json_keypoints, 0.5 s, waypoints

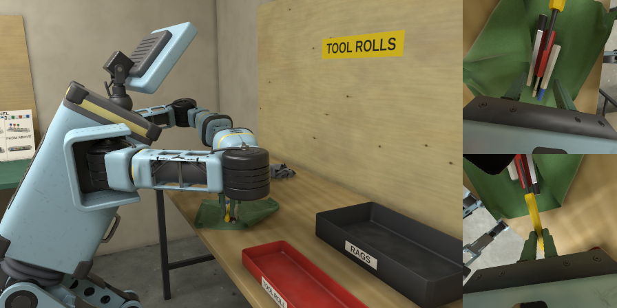R 393 -184 72, 1 1 -100, 89 -46 0, 14. L 466 -25 45, -1 0 -100, -89 45 1, 54. Base. Camera 11 -1136 501, 37 90 -24, 92 -39 -2
{"right": {"points": [392.2, -184.9, 192.4, 378.0, -176.2, 72.4, 408.2, -191.8, 72.5]}, "left": {"points": [466.9, -25.8, 165.2, 432.9, -8.7, 45.5, 498.9, -42.0, 44.8]}, "base": [0.0, 0.0, 0.000]}

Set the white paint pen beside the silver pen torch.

{"right": {"points": [392.3, -184.6, 192.5, 379.8, -176.7, 72.4, 406.6, -190.6, 72.5]}, "left": {"points": [482.0, 35.3, 166.0, 455.2, 49.3, 46.2, 507.3, 21.6, 45.8]}, "base": [-0.1, 0.2, 0.000]}
